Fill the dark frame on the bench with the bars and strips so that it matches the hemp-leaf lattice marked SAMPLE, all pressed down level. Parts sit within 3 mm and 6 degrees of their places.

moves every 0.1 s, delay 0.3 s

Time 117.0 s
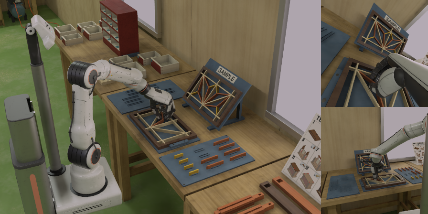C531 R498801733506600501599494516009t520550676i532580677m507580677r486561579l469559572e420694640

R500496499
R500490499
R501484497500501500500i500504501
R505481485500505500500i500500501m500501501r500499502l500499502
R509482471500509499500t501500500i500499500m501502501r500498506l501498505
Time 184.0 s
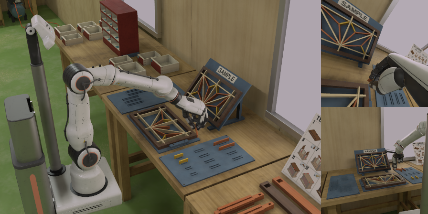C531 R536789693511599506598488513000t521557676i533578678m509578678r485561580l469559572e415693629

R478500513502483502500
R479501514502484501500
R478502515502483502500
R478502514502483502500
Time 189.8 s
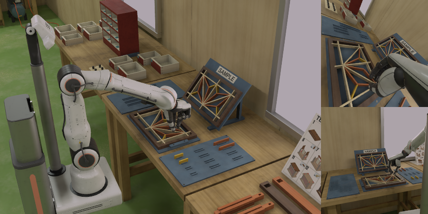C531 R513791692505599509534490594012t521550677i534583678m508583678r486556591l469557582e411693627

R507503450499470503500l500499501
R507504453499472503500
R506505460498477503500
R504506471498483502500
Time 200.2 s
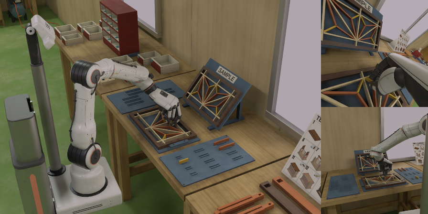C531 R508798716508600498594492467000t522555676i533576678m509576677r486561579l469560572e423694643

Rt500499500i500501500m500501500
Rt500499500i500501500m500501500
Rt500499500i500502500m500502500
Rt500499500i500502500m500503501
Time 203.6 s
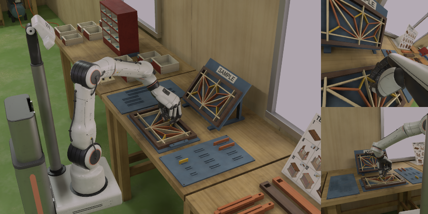C531 R506796718496600502595505469012t521550676i534583678m509583678r486557593l470555584e423694642

R549496468498515497500
R550497467498516497500
R550498468498516497500
R550499468497515496500
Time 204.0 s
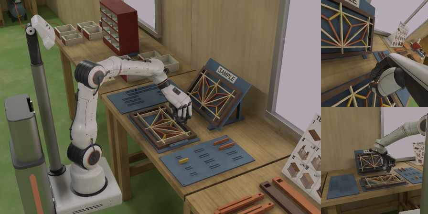C531 R523791708499600502588502453012t521550676i534583678m509583678r486557593l470555584e428695644

R550500468497515496500
R550500468497516496500
R550501468497516497500
R549502469497515497500
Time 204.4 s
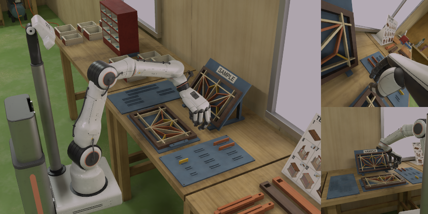C531 R545790694502600499575498433012t521550676i534583678m509583678r486557593l470555584e440699649

R542504473497512497500
R533504479497510497500
R522504486498507498500
R515505491499504498500
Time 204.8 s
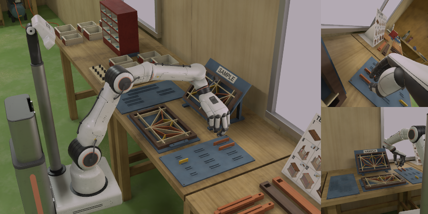C531 R567791680504600495557494418012t521550676i534583678m509583678r486557593l470555584e456708654

R508504495499502498500
R503503498
R500501499
R499501499500500500500
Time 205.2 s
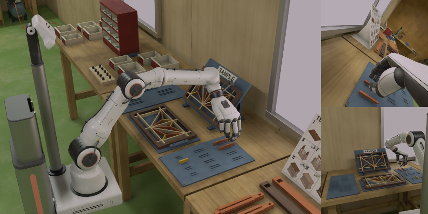C531 R579793673505600492547490412012t521550676i534583678m509583678r486557593l470555584e466716656

hold
hold
hold
hold
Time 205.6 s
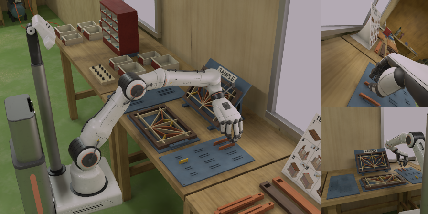C531 R579794672505599491546490412012t521550676i534583678m509583678r486557593l470555584e467716656

hold
hold
R499499500
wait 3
R499504499
R499509499
R500512499
R500511499
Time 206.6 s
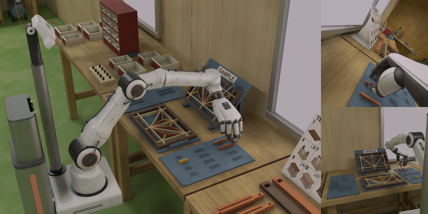C531 R579794672505599491546490412012t521550676i534583678m509583678r486557593l470555584e467716657

R499509499
R499506500
R499502500
R499500499
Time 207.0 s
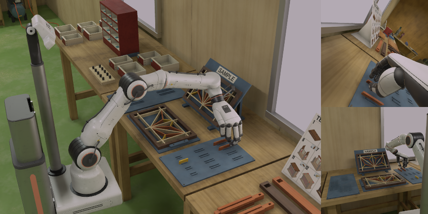C531 R580799672505599491546490412012t521550676i534583678m509583678r486557593l470555584e468717657

hold
hold
hold
Rt500504500i500495500m500495500
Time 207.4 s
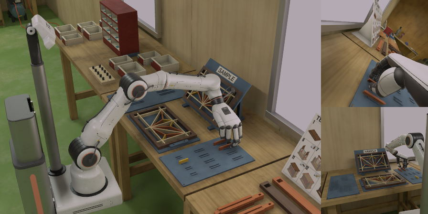C531 R579801672505599491546490412012t521550676i534583678m509583678r486557593l470555584e468717657

hold
Ri500495500m500495500
Rt500503500i500495500m500495500
Rt500499500i500495500m501500500
R499500500t501510497i498495498m500495497r500500499l501500499
Rt502522492i497492496m499490494r500500496l501501496
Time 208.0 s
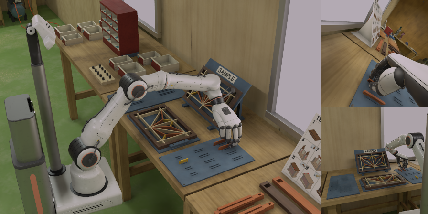C531 R579801672505599491546490412004t521553676i534579678m509579678r486557593l470555584e468717657

Rt504531488i496487494m498486493
Rt504528488r500500496l501501496
Rt504528488i497486494m499486493r500500496l501501497
Rt504528489r500500496l501501497
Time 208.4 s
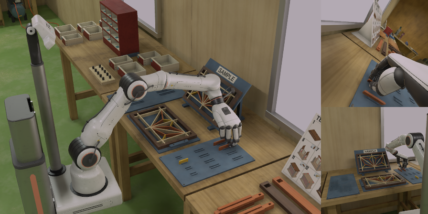C531 R579801672505599491546490412002t521554676i534577678m509577677r486557593l470555584e468717657

R500497499r499501496l500501497
R500492499r499501496l500501497
R499485499
R493480503500498500500r500501496l500501497
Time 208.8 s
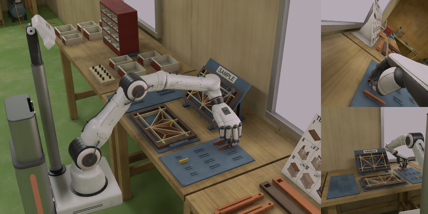C531 R579801672505599491546490412000t521556675i533577678m508577677r486557587l470557579e468717657

R482479509500495500500
R468482518501490499500
R455486525501485499500r500502498l500501499
R447491529501483499500
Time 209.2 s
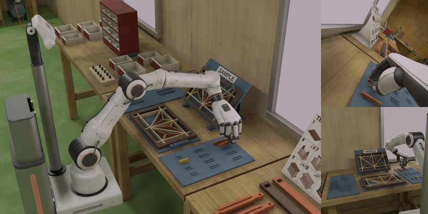C531 R579797672505599491546490412000t521556676i533577678m508577677r486558583l470558575e466716657

R444495531501482499500
R445497531501482499500
R446498531501482500500
R445498531502482501500
